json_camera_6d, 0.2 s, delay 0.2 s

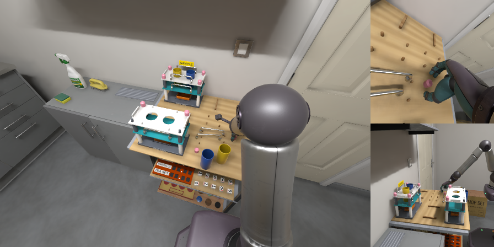R 273 65 801, 2 64 77, 59 -62 51, 50, tips 15 14 124, 24 80 126, 6 79 125, -10 40 66, -21 39 59. Base. Camera 1517, 0 -66 -75
{"arm": {"position": [0.273, 0.065, 0.801], "rotation": [-0.804, -0.446, 0.393, 0.595, -0.623, 0.508], "gripper": 0.050, "thumb": [0.015, 0.014, 0.124], "index": [0.024, 0.080, 0.126], "middle": [0.006, 0.079, 0.125], "ring": [-0.010, 0.040, 0.066], "little": [-0.021, 0.039, 0.059]}, "base": [0.000, 0.000, 0.000]}

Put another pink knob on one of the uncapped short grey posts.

{"arm": {"position": [0.273, 0.072, 0.811], "rotation": [-0.804, -0.446, 0.393, 0.594, -0.624, 0.508], "gripper": 0.021, "thumb": [0.015, 0.030, 0.125], "index": [0.024, 0.065, 0.126], "middle": [0.006, 0.064, 0.126], "ring": [-0.010, 0.041, 0.065], "little": [-0.021, 0.039, 0.059]}, "base": [0.000, 0.000, 0.000]}
